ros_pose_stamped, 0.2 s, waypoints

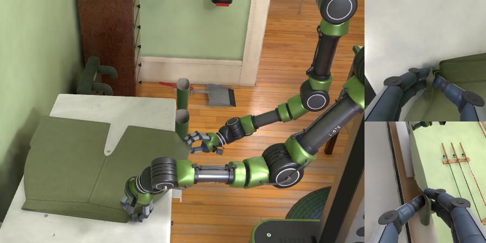R 573 -128 825, 82 46 34, -30 -17 94, 0, tips 0 -6 146, 12 6 147, -12 8 148. L 735 277 867, 7 -2 -100, 93 -35 7, 1, tips 0 17 144, 12 0 146, -12 -2 146. Base. Camera 635 1159 1929, -2 -79 -61, -100 0 4
right_pose: {position: {x: 0.5729, y: -0.1282, z: 0.8251}, orientation: {x: 0.288, y: 0.496, z: 0.707, w: 0.413}}
right_gripper: {position: 0.0000}
right_thumb: {thumb_x: 0.0000, thumb_y: -0.0056, thumb_z: 0.1462}
right_index: {index_x: 0.0115, index_y: 0.0061, index_z: 0.1473}
right_middle: {middle_x: -0.0115, middle_y: 0.0075, middle_z: 0.1478}
left_pose: {position: {x: 0.7349, y: 0.2767, z: 0.8666}, orientation: {x: 0.821, y: 0.569, z: 0.021, w: 0.029}}
left_gripper: {position: 0.0008}
left_thumb: {thumb_x: 0.0000, thumb_y: 0.0167, thumb_z: 0.1441}
left_index: {index_x: 0.0115, index_y: -0.0001, index_z: 0.1457}
left_middle: {middle_x: -0.0115, middle_y: -0.0023, middle_z: 0.1459}
base: {forward: 0.0000, left: 0.0000, turn_left: 0.000}

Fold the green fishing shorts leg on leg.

right_pose: {position: {x: 0.5709, y: -0.1279, z: 0.8275}, orientation: {x: 0.291, y: 0.500, z: 0.704, w: 0.411}}
right_thumb: {thumb_x: 0.0000, thumb_y: 0.0202, thumb_z: 0.1305}
right_index: {index_x: 0.0115, index_y: -0.0139, index_z: 0.1365}
right_middle: {middle_x: -0.0115, middle_y: -0.0149, middle_z: 0.1363}
left_pose: {position: {x: 0.7332, y: 0.2775, z: 0.8653}, orientation: {x: 0.821, y: 0.570, z: 0.020, w: 0.027}}
left_gripper: {position: 0.0001}
left_thumb: {thumb_x: 0.0000, thumb_y: -0.0050, thumb_z: 0.1343}
left_index: {index_x: 0.0115, index_y: 0.0149, index_z: 0.1371}
left_middle: {middle_x: -0.0115, middle_y: 0.0144, middle_z: 0.1372}
base: {forward: -0.0002, left: 0.0000, turn_left: 0.000}
